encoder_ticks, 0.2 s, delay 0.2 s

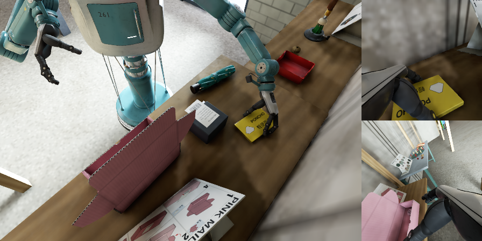R joints 57 32 -43 144 23 -106 150, 485 -96 1076, 59 72 -36, 59 -69 -42, 96, tips 15 -12 123, 21 106 124, 4 106 125. L joints 22 56 -8 64 81 -35 12, 555 560 797, 33 -41 -85, -83 -55 -6, 96, tips 15 12 123, 21 -99 126, 4 -101 125. Torso joints 266. Base. Camera 977 239 1516, -53 2 -85, 4 100 -1
2700,2410,1560,3684,2310,844,3759,96,15,-12,123,21,106,124,4,106,125,2297,2689,1955,2775,2971,1651,2189,96,15,12,123,21,-99,126,4,-101,125,266,0,0,2048

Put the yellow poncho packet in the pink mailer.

2701,2409,1560,3684,2310,844,3759,96,15,-12,123,21,106,124,4,106,125,2298,2689,1955,2773,2971,1650,2189,76,15,-9,127,21,-89,128,4,-93,126,266,0,0,2048
